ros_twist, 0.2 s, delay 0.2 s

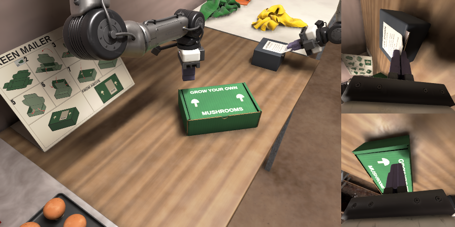R 80 -14 940, 14 -3 -99, -97 21 -14, 0. L -8 476 895, -64 -50 -58, 45 36 -82, 0. Base. Camera 756 -327 1476, -68 25 -69, 36 93 -1

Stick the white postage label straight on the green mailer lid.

right_twist: {linear: {x: 0.000, y: 0.000, z: 0.000}, angular: {x: 0.00, y: 0.00, z: 0.00}}
right_gripper: {position: 0.000}
left_twist: {linear: {x: 0.024, y: 0.021, z: 0.144}, angular: {x: 0.00, y: 0.00, z: 0.00}}
left_gripper: {position: 0.000}
cmd_vel: {linear: {x: 0.000, y: 0.000}, angular: {z: 0.00}}
